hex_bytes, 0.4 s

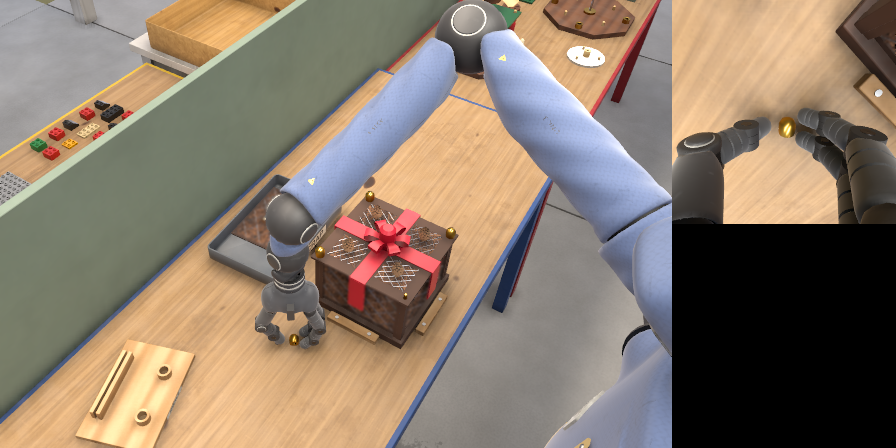R -66 1139 775, 0 100 -1, 100 0 8, 29, tips 0 -27 176, 15 25 178, -15 25 178. Base. Camera 1161, 2 72 70, 100 -2 0

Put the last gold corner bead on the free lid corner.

800800800800800800E3C80085E7FE80079A7FF8007A77FF800800800
